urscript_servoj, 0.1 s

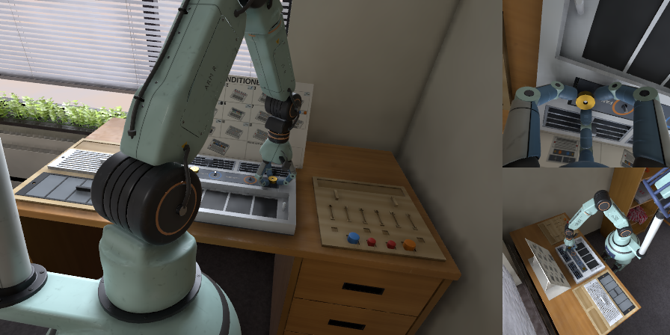R joints 25 24 115 9 32 -112, 372 -184 43, 0 0 -100, 18 98 0, 30, tips 0 -23 133, 20 12 132, -20 11 133. Torso joints 193. Base. Camera -364 -177 562, 84 7 -54, 13 -99 7
servoj([0.4324, 0.4143, 2.0132, 0.1534, 0.5548, -1.9461])
rq_move(201)
set_thumb([0.000, -0.023, 0.133])
set_index([0.020, 0.012, 0.132])
set_middle([-0.020, 0.011, 0.133])
set_torso([0.193])
set_base([0.000, 0.000, 0.0000])

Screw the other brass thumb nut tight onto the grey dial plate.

servoj([0.4313, 0.4152, 2.0111, 0.1482, 0.5573, -2.3969])
set_base([0.000, 0.000, -0.0001])
